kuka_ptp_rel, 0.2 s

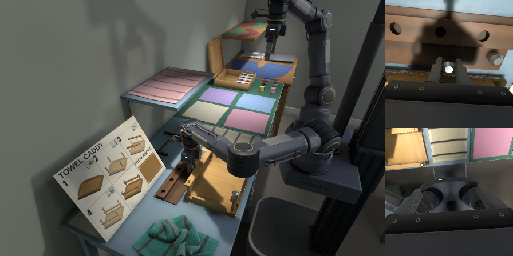R joints -38 20 24 66 -19 114 57, 309 -6 517, 0 0 -100, 0 -100 0, 110. L joints 47 73 67 83 -86 81 34, 540 287 35, 0 0 -100, 0 -100 0, 24. Torso joints 503. Base. Camera 188 1044 794, 35 -76 -54, -91 -42 0

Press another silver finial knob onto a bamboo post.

R: PTP_REL {A1 -0.04, A2 0.05, A3 0.00, A4 -0.18, A5 -0.03, A6 0.13, A7 0.00}
L: PTP_REL {A1 -0.58, A2 -2.78, A3 1.59, A4 0.14, A5 2.58, A6 2.13, A7 -0.17}
L: GRIP(0.0)
